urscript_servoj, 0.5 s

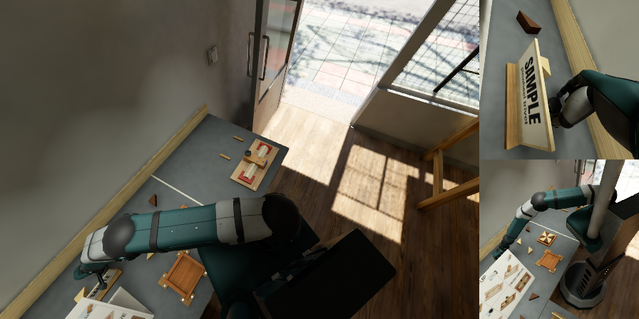R joints -66 84 60 -1 -11, 338 634 25, 11 -4 -99, 26 96 -1, 28, tips 15 17 124, 15 77 126, 6 44 75. Torso joints 820. Base. Head -31 58. Camera -1 138 958, 46 -28 -84, -52 -86 0
servoj([-1.1455, 1.4723, 1.0420, -0.0217, -0.1996])
rq_move(181)
set_thumb([0.015, 0.017, 0.124])
set_index([0.015, 0.077, 0.126])
set_middle([0.006, 0.044, 0.075])
set_torso([0.820])
set_base([0.000, 0.000, 0.0000])
set_head([-0.5431, 1.0062])

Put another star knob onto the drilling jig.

servoj([-1.1456, 1.4710, 1.0439, -0.0234, -0.1995])
rq_move(206)
set_thumb([0.015, 0.024, 0.125])
set_index([0.015, 0.068, 0.126])
set_middle([0.006, 0.044, 0.074])
